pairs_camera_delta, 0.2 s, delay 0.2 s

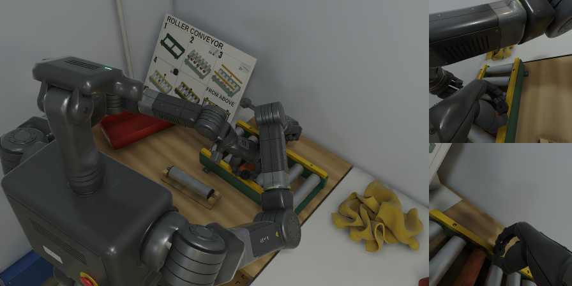R 208 -2 1296, -1 69 73, 68 -53 50, 20, tips 17 31 123, 24 66 125, 6 67 125, -10 40 63, -21 39 56. L 90 92 1206, -2 68 73, -100 -4 1, 26, tips 13 -27 124, 24 -68 126, 6 -68 125, -9 -41 57, -22 -41 52. Base. Camera 1026, 1 -68 -73

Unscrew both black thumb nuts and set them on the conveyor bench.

R: position x=+1 y=+0 z=-1 rotation rx=+0.5 ry=-28.3 rz=-29.6 grip=-15 thumb thumb_x=+1 thumb_y=+26 thumb_z=-10 index index_x=-2 index_y=-16 index_z=-5 middle middle_x=+0 middle_y=-14 middle_z=-6 ring ring_x=+0 ring_y=+0 ring_z=-4 little little_x=+0 little_y=+1 little_z=-3 | L: position x=+1 y=-1 z=+1 rotation rx=-0.8 ry=+27.6 rz=+29.2 grip=+4 thumb thumb_x=+1 thumb_y=+4 thumb_z=+0 index index_x=+0 index_y=-1 index_z=-1 middle middle_x=+0 middle_y=-1 middle_z=+0 ring ring_x=+0 ring_y=+0 ring_z=+3 little little_x=+1 little_y=+1 little_z=+2 | base forward=+0 left=+0 turn_left=+0.0
